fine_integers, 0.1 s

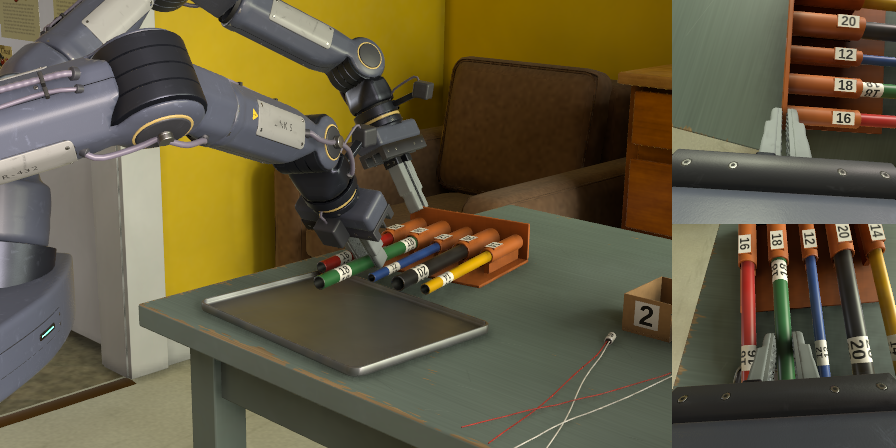R 481 381 816, 25 59 -77, 92 -38 0, 18. L 514 582 840, 45 -19 -87, -39 -92 0, 5. Camera 736 -1012 1236, -20 94 -26, 98 21 0
48136,38087,81570,-21974,-14643,-8003,1750,51360,58166,83978,28836,-5931,7621,463

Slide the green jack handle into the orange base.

49042,40356,81680,-21941,-14625,-8054,41,51353,57988,83756,28791,-6030,7585,49
